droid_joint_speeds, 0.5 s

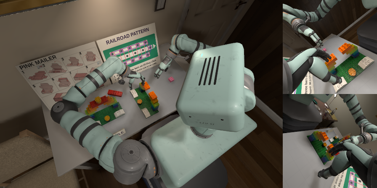R joints 55 62 -34 115 134 -94 -18, 410 -154 171, 7 1 -100, -23 97 0, 62, tips 12 2 105, 18 77 105, 3 77 105. L joints 82 48 -66 102 135 -75 -4, 408 18 161, -23 2 -97, 6 100 0, 62, tips 12 -2 105, 18 -77 106, 3 -76 105. Torso joints 252. Base. Camera 35 232 798, 42 -28 -86, -50 -86 4

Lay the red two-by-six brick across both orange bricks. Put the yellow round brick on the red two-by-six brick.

[0.39, -0.72, -0.29, -0.51, -0.24, -0.10, -0.20, 0.22, 0.000, 0.000, 0.000, 0.000, 0.000, 0.000, 0.000, 0.000, 0.000, -0.17, 0.17, 0.15, -0.50, 0.31, -0.45, -0.68, 0.22, 0.000, 0.000, 0.000, 0.000, 0.000, 0.000, 0.000, 0.000, 0.000, -0.001, 0.000, 0.000, 0.000]
